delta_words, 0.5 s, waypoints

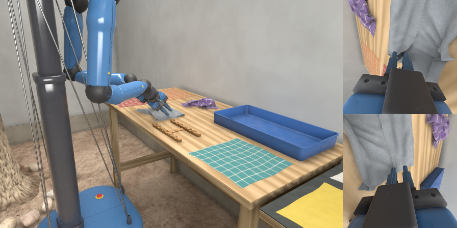R -11 439 1324, 55 72 42, 58 -69 43, 18. L -99 436 1461, 55 72 42, -58 69 -43, 18. Base. Camera 478, 0 32 95, 100 -1 0

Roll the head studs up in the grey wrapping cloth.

R left 8 up 14 near 5 tipnear 3 ccw 1 tipleft 4 open 4 L left 7 up 14 near 5 tipnear 2 tipleft 4 open 4 B500500500
